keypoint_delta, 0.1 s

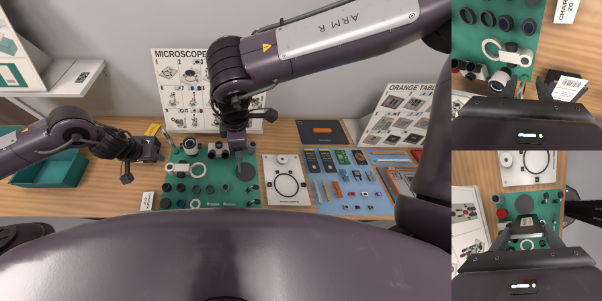R 43 420 254, 14 99 0, 1 0 -100, 71. L -269 521 261, 13 96 26, -99 14 -1, 39. Base. Head 0 60. Camera 667, 0 87 50, 100 0 0

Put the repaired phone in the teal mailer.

R500500500500499490500499509 L500500500 B500511500 E500500
